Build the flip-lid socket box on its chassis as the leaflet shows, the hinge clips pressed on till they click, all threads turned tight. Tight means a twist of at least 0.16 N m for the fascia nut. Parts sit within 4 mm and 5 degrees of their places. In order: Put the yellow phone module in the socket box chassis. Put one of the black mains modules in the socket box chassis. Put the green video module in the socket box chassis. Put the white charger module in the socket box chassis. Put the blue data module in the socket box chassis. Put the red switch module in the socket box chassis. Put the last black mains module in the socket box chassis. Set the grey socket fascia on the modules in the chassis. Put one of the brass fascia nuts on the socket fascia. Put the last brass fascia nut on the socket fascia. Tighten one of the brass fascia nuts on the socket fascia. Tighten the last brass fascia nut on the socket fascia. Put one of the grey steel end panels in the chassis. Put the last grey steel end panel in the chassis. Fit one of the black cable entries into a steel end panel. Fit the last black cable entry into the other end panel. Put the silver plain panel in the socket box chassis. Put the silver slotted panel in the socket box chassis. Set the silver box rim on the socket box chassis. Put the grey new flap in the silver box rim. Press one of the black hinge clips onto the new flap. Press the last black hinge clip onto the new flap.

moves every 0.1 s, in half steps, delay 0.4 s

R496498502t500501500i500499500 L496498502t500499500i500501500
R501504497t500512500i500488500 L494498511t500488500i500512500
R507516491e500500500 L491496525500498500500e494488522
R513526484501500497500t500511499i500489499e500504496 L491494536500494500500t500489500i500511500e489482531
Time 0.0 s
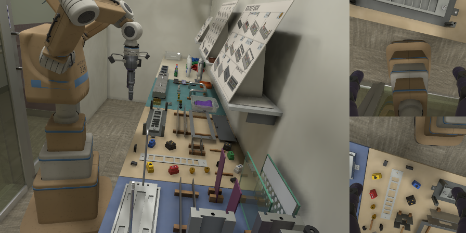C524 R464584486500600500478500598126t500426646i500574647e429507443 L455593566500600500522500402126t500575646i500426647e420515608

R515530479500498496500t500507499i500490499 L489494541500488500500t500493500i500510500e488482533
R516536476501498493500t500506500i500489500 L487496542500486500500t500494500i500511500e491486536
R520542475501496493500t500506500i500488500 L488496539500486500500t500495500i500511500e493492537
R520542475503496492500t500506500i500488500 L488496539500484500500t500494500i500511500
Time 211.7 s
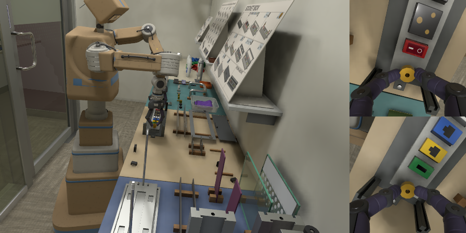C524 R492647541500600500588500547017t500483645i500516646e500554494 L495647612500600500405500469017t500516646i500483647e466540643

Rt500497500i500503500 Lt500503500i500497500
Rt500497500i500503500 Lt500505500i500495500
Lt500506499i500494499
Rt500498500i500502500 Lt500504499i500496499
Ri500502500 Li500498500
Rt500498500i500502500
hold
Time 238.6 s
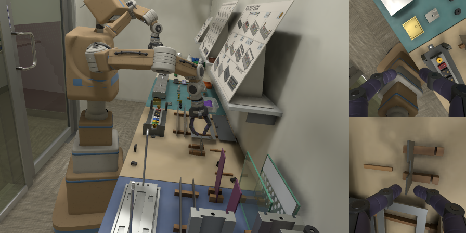C524 R550636508525597499403525503017t500483646i500516646e495547476 L477589644499600500585501447032t500524646i500476647e433509676

R504526500501500497500
R502518499
R502508499
hold
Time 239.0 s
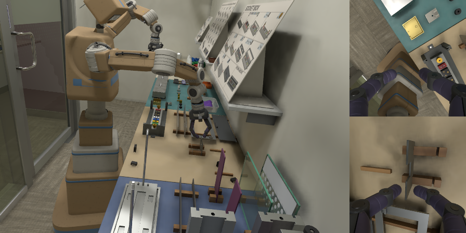C524 R551641508525597499403525504017t500483646i500516646e496549477 L477590644499600500585501447032t500524646i500476647e433510676

R496498502
Rt500506500i500495500
hold
Rt500506500
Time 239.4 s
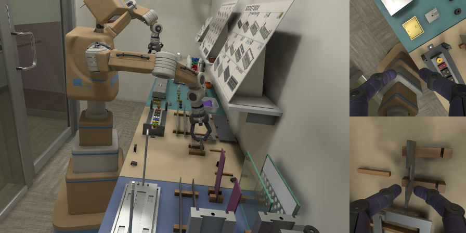C524 R553645508526597499403526504017t500483646i500516646e496552477 L477589644499600500585501447032t500524646i500476647e433509676

Rt500506500i500495500
Rt500506500i500495500
Rt500506500i500495500
Rt500501500i500499500
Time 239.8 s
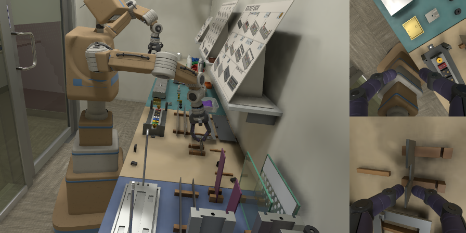C524 R552645508526597499403526504008t500488646i500512646e496552477 L477589644499600500585501447032t500524646i500476647e433509676

Rt500510495i500485493
Rt500520488i500471482
Rt500527482i500462473
Rt500525484i500464475
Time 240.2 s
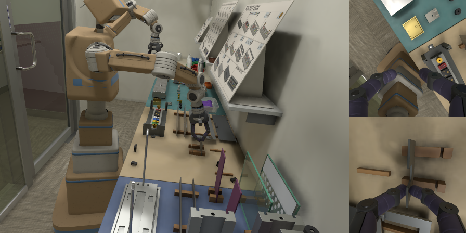C524 R552645508526597499403526504000t500493647i500509647e496552477 L477589644499600500585501447032t500524646i500476647e433509676

R498496501t500525484i500464475
hold
hold
R499494503
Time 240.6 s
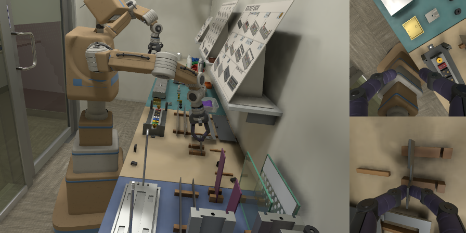C524 R552645508526597499403526504000t500495645i500508646e496552477 L477589644499600500585501447032t500524646i500476647e433510676

hold
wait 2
R497480499
R497464499
R496454502
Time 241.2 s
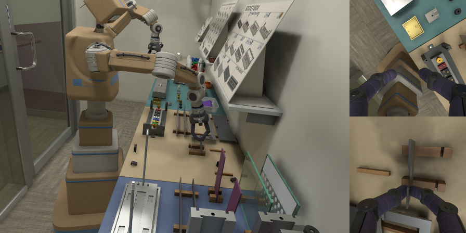C524 R552645508526597499403526504000t500495645i500508646e497552478 L477589644499600500585501447032t500524646i500476647e433509676

R493452505498496501500
R480450510495482504500
R466446518490464506500
R456444524489450509500
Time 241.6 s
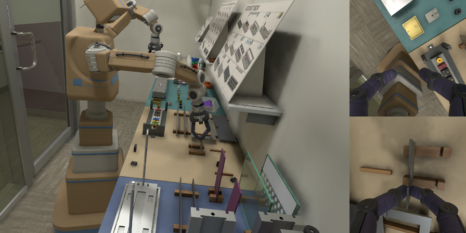C524 R552642508526597499403526504000t500495645i500508646e496550477 L477589644499600500585501447032t500524646i500476647e433509676

R453450528487444512500
R456460524489448511500
R460468523490454508500e497468519
R458472524491452510500
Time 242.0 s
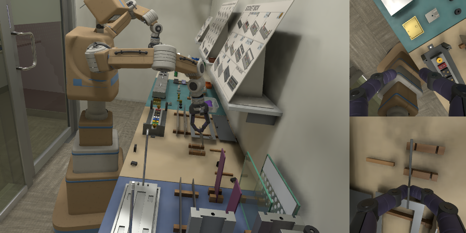C524 R549632510524597499403524490000t500495645i500508646e495544476 L477590644499600500585501447032t500524646i500476647e433509676

R451470528491444510500
R444470533492440512500
R440472533492440512500
R442480532496446510500
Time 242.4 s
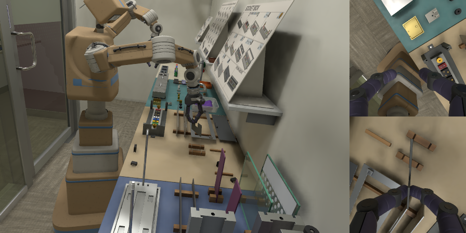C524 R540623515518598500412516454000t500495645i500508646e493537478 L477589644499600500585501447032t500524646i500476647e433509676

R446490531497454508500
R458506524498472505500
R474514515500486504500
R487512505
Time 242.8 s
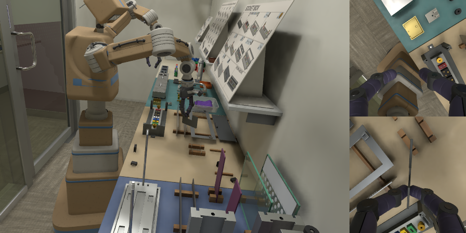C524 R529618522510599500438506422000t500495645i500508646e492531480 L477590644499600500585501447032t500524646i500476647e433509676

hold
hold
hold
R498496501
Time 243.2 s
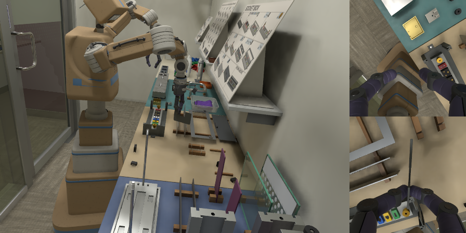C524 R521619527506600500458503409000t500495645i500508646e492530482 L477590644499600500585501447032t500524646i500476647e433509676

hold
B500505500
B500515500
B500526500
B500536500
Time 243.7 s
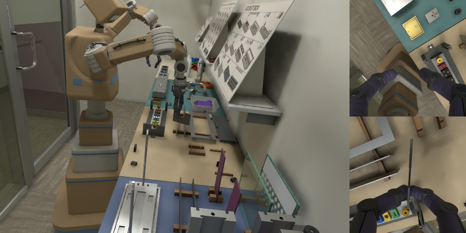C524 R520620527506600500458503409000t500495645i500508646e492530482 L477590644499600500585501447032t500524646i500476647e433509676

L496498506499500498500 B500546499
B500553499
R497496499499500498500 B499559500
L497498499 B499565500
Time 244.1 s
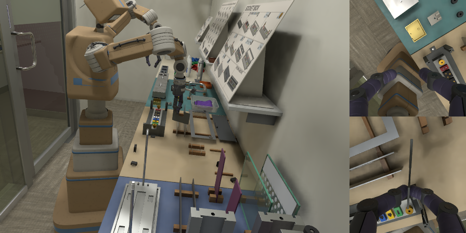C524 R519620532506600501458503409000t500495645i500508646e491530488 L476589649499600500585501447032t500524646i500476647e432509682

B499570500
B500570500
B500571500
B500568500
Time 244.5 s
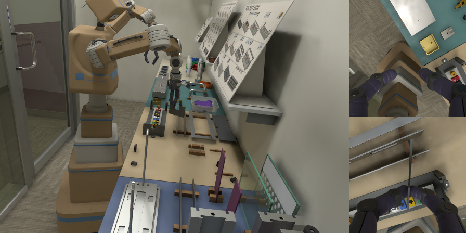C524 R514620553506600500458503409000t500495645i500508646e486530509 L471589670500600500584500446032t500524646i500476647e427509703

Rt500524485i500463474 B499563500
B499559500
B500549500
B500541500
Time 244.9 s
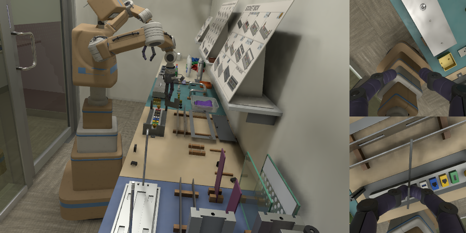C524 R507620582506600500458503409000t500495645i500508646e479530537 L465590699500600500584500446032t500524646i500476647e420509731

B500531500
B500521500
B500510500
hold
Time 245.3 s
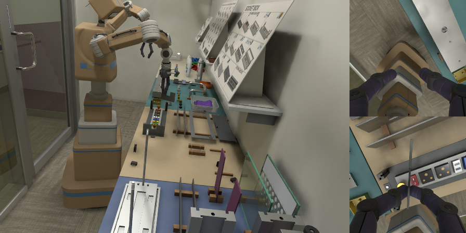C524 R502619606506600500458502409000t500495645i500508646e474530561 L459590723500600500584500446032t500524646i500476647e415509755

hold
hold
hold
hold
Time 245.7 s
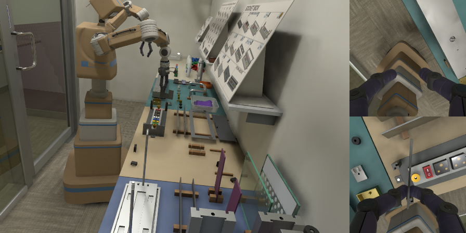C524 R500619615506600500458502409000t500495645i500508646e471530570 L457590732500600500584500446032t500524646i500476647e413509764

hold
hold
R487500505500492500500
R475506512499484503500
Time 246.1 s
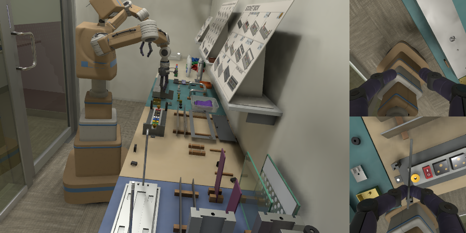C524 R500620615506600500458503409000t500495645i500508646e471530570 L457589732500600500584500446032t500524646i500476647e413509764

R470508516498476505500
R470510516498470505500
R468512517500464504500
R468516517500464506500
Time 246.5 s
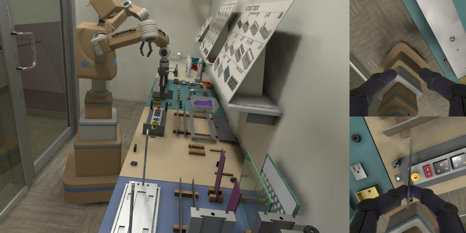C524 R498620615506600500461503408000t500495645i500508646e471530570 L457589732500600500584500446032t500524646i500476647e413509764

R472518516500470506500
R479520511500478504500
R487514505501488502500
R494504502500496500500
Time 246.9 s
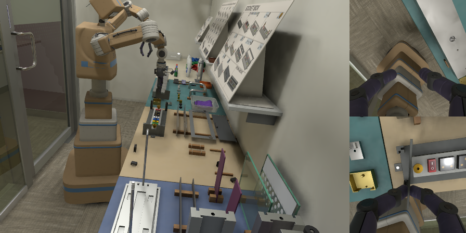C524 R492623619502600500483500401000t500495645i500508646e472531572 L457589732500600500584500446032t500524646i500476647e413509764

hold
hold
R497502499507500495500
R497506499513498488500
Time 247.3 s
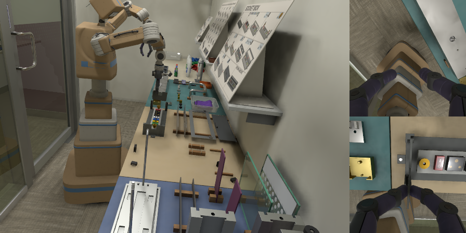C524 R489627621499600500496500400000t500495645i500508646e474533575 L457590732500600500584500446032t500524646i500476647e413509764

R497510499
R497510499
R498512501
R498512501
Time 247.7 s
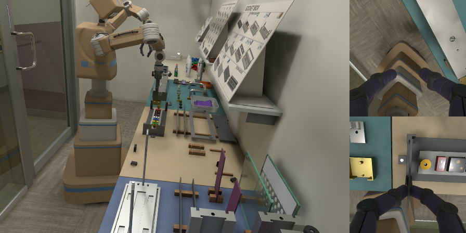C524 R489628621502600503497503400000t500495645i500508646e474534574 L457590732500600500584500446032t500524646i500476647e413509764

R497506499
R497500499502500499500
hold
hold
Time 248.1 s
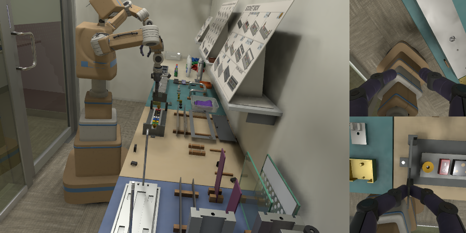C524 R489631621504600505498505400000t500495645i500508646e474536571 L457589732500600500584500446032t500524646i500476647e413509764

hold
hold
R498514501
R498532501
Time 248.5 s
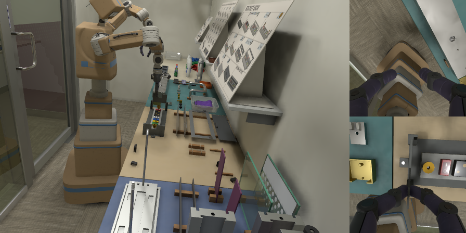C524 R489632621504600506498506400000t500495645i500508646e474537571 L457589732500600500584500446032t500524646i500476647e413509764

R497546499
R499548498
R497540499
R497528499
R497512499
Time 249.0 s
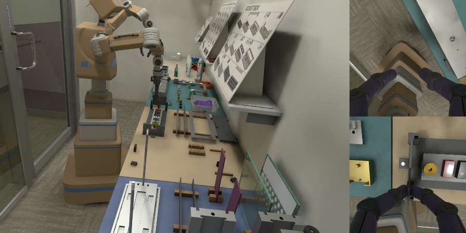C524 R489636622504600506497506400000t500495645i500508646e475539571 L457589732500600500584500446032t500524646i500476647e413509764

hold
hold
hold
Rt500512494i500479489
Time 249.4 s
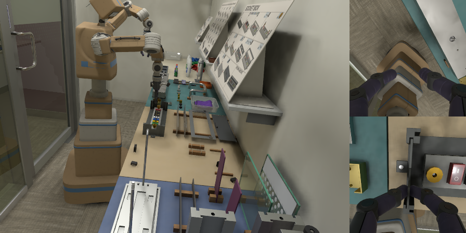C524 R489645621504600506498506400000t500495645i500508646e477545573 L457590732500600500584500446032t500524646i500476647e413509764

Rt500501500i500499500
Rt500498500i500502500
Rt500496500i500504500
Rt500493499i500506499
Rt500492500i500507500
Rt500494500i500504500
Ri500501501
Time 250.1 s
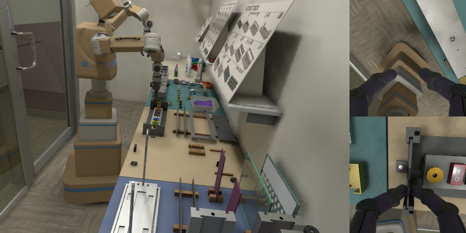C524 R489645621504600506498506400001t500492646i500510646e477546572 L457589732500600500584500446032t500524646i500476647e413509764

R497490499e499488507
R497478499e497482503
R497468499
R497464499
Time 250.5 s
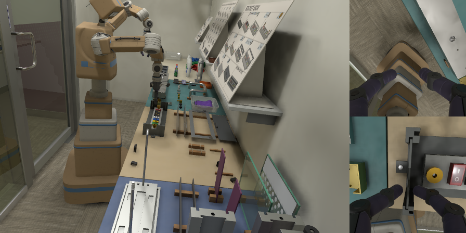C524 R489645621504600506497506400014t500484646i500515646e477546572 L457589732500600500584500446032t500524646i500476647e413509764

R497472499
hold
hold
hold
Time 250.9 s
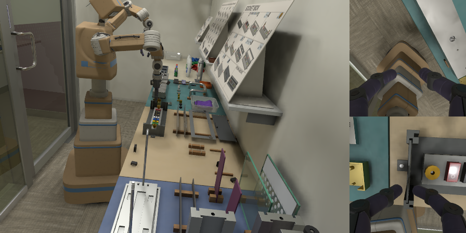C524 R489640621504600506497506400014t500484646i500515647e476542572 L457589732500600500584500446032t500524646i500476647e413509764

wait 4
R505492485499512503500t500495501i500505500
R513486469500526506500
R523480450501542508500t500496500
R528474435503552512500
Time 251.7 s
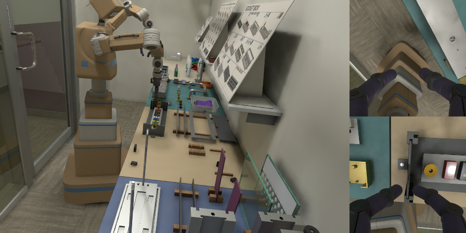C524 R489638621504600506498506400014t500484646i500515647e475540572 L457589732500600500584500446032t500524646i500476647e413509764

R526472427503560514500
R521474429503562514500
R517474430503562514500
R513476430504562516500
